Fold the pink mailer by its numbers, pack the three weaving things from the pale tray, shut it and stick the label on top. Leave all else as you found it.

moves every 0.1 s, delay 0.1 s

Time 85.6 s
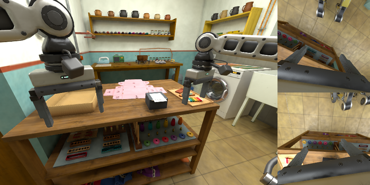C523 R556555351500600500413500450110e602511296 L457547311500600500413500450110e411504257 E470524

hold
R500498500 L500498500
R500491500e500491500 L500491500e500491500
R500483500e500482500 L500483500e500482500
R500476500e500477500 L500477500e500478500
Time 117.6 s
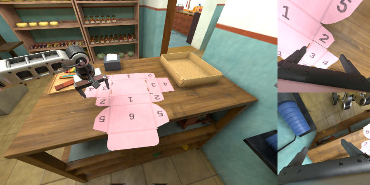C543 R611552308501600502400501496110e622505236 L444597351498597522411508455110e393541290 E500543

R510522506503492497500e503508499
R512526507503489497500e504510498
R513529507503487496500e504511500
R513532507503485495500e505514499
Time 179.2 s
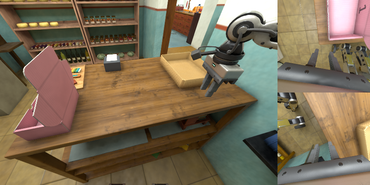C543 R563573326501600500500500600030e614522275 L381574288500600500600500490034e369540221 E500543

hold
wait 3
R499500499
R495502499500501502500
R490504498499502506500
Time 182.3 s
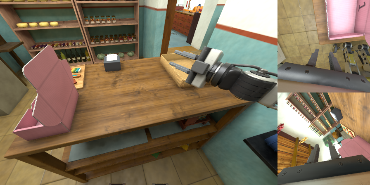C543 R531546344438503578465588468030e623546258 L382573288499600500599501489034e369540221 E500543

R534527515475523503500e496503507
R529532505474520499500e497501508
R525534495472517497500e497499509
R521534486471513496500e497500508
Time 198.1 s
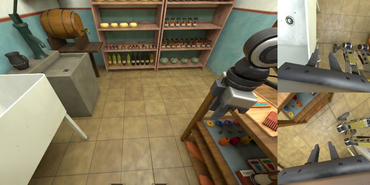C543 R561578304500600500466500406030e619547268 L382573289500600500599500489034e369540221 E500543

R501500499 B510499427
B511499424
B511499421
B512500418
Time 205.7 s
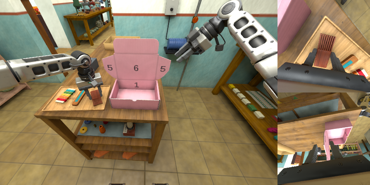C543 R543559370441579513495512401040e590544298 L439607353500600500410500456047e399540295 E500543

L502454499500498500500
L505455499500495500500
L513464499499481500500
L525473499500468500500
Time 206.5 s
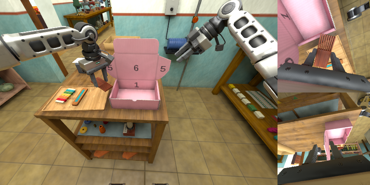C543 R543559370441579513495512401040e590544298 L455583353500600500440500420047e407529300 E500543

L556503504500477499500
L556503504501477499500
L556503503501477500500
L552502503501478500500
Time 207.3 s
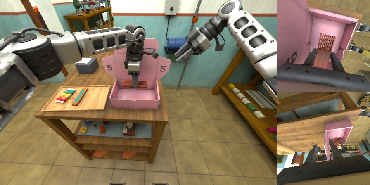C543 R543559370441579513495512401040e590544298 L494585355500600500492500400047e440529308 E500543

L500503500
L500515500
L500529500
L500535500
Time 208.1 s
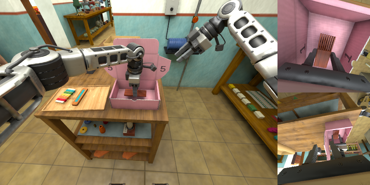C543 R543559370441579513495512401040e590544298 L494602356500600500492500400047e440538309 E500543

L500514500
L500508500
L499504500501500500516
hold
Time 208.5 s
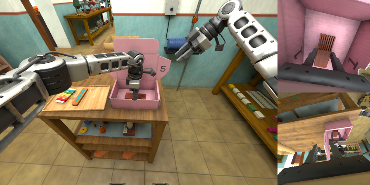C543 R543559370441579513495512401040e590544298 L494608356500600500492500400047e441541309 E500543

hold
hold
L501495500
L500477499
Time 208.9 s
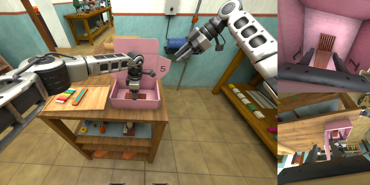C543 R543559370441579513495512401040e590544298 L494609355500600501492500400063e441542308 E500543

L500456498
L499446498
L496449497499499500511
L481463496499495500500
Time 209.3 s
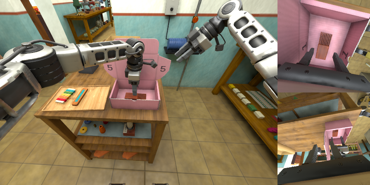C543 R543559370441579513495512401040e590544298 L494593355500600501492501400063e438534309 E500543

L464478495500491500500
L448491494500487500500
L440498493499485500500e449494486
L437502493499484500500
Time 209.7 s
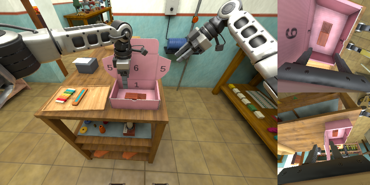C543 R543559370440579513495512401040e590544298 L483582353500600501501501400074e425528306 E500543

L438502493500484500500
L438504494500484500500
L439505498500483500500
L442508503499477500500
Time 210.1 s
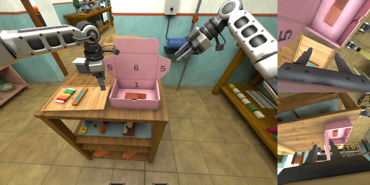C543 R543559370440579513495512401040e590544298 L453582350500600501528501404074e403527297 E500543

L444511507499470500500
L445513510500467500500
L446513512500467501500
L447514513500467501500
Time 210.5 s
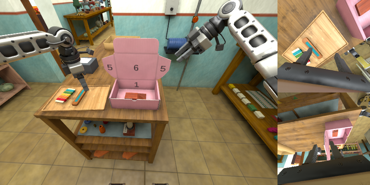C543 R543559370441579513495512401040e590544298 L431586352501600500559500420074e393530289 E500543

L447515513500467500500
L447514513500467500500
L451513512500469500500
L470508507501481501500
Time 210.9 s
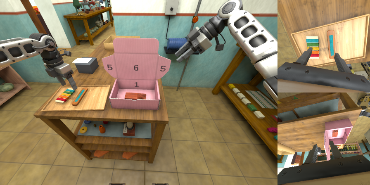C543 R543559370441579513495512401040e590544298 L404593358501600500593499464074e391533288 E500543

L490503503
hold
L501499500500500500500
hold
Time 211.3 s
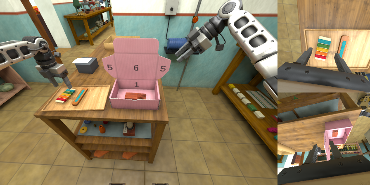C543 R543559370441579513495512401040e590544298 L396595360500600500598500481074e391535288 E500543

L500501500500500500494
L498511497
L496521494
L496524493500499500496e495505495
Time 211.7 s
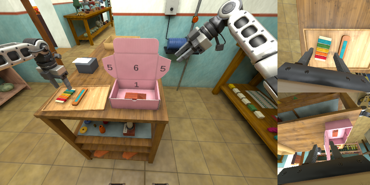C543 R543559370441579513495512401040e590544298 L396598359500600500598500481068e391535288 E500543

L498521496
L499517498500500500500
L500515499500500500494
L500509500
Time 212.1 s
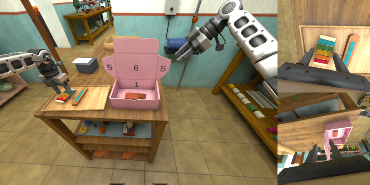C543 R543559370441579513495512401040e590544298 L395607357500600500598500482058e390538287 E500543

L500502501500500500494
L500500500
L500500500500500500494
L500500500
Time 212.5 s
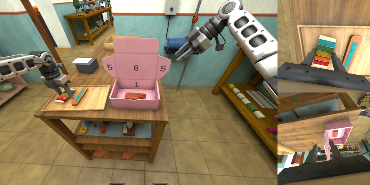C543 R543559370441579513495512401040e590544298 L395608357500600500598500482052e390539287 E500543

L500497500
L500481500
L501464500
L504457499
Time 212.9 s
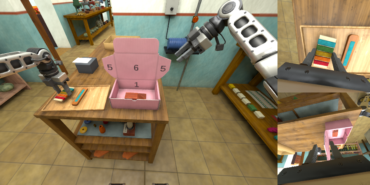C543 R543559370441579513495512401040e590544298 L395603357500600500598500482052e389538286 E500543

L509460498500503500500
L527471495500516500500
L545482492499530500500
L556489490499536500500
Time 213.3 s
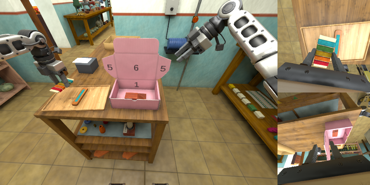C543 R543559370441579513495512401040e590544298 L403588356500600501594500466052e388531285 E500543

L560492490500537500500
L561493489500537500500
L561493490499537500500e517494515
L560494493499534499500e521493517
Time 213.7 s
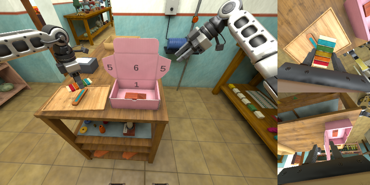C543 R543559370441579513495512401040e590544298 L429584351499600500562501421052e392529288 E500543

L558496496500529499500
L556499500500522500500
L555501504500516500500
L553502506500513500500
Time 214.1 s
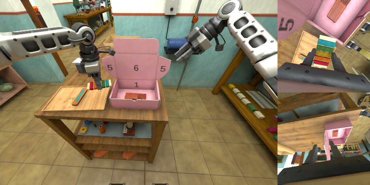C543 R543559370441579513495512401040e590544298 L451583350500600500529500404052e403528297 E500543

L552503507500513499500
L553503508500513499500
L553502508500513500500
L553502507501513500500
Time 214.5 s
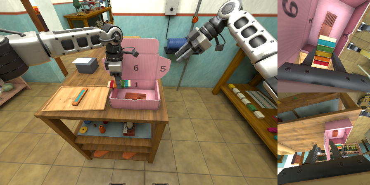C543 R543559370441579513495512401040e590544298 L477584353500600499506499400052e421529305 E500543

L549502507501512500500
L531502504501508500500
hold
L499500501500500499500
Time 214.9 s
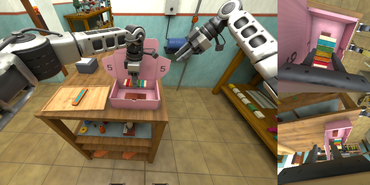C543 R543559370441579513495512401040e590544298 L494585355499600500491500400052e439530308 E500543

hold
L500500500
L500503499500500500490
L500517500
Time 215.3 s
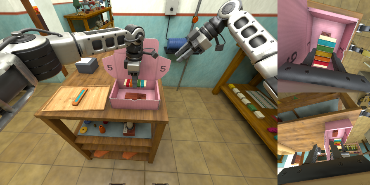C543 R543559370441579513495512401040e590544298 L494585355500600500492500400052e439530308 E500543

L499533501
L500539500
L500535500
L500527500
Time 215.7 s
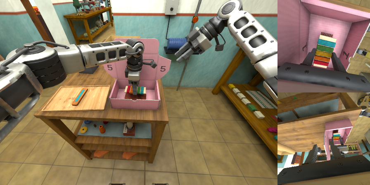C543 R543559370441579513495512401040e590544298 L494597355500600500492500400051e439536309 E500543

L500519500
L500509500
L500503500500500500515
L500500500
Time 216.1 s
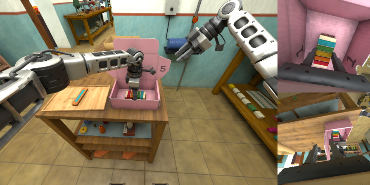C543 R543559370441579513495512401040e590544298 L494606356500600500492500400056e440540308 E500543

hold
hold
L500496500
L500476499
L499456498500500500490
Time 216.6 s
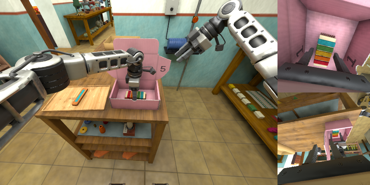C543 R543559370441579513495512401040e590544298 L494605355500600500492500400066e440540308 E500543

L496448497
L490453496500499500500
L472470495500493500500
L452487494500486500500e457488493
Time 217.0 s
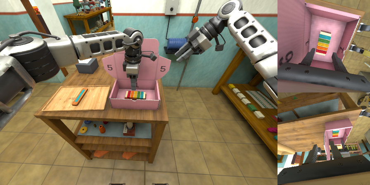C543 R543559370441579513495512401040e590544298 L492585354500600500492500400056e436530308 E500543

L440497493499483500500
L437501493499482500500
L437502493500482500500
L437503493500482500500
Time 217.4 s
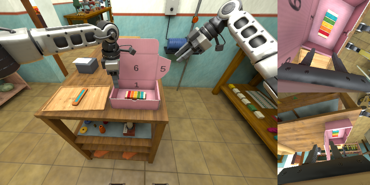C543 R543559370440579513495512401040e590544298 L468582352500600500516500401056e415527303 E500543

L441505496499479500500
L447508500499474500500
L455512506500466501500
L460515509500460501500
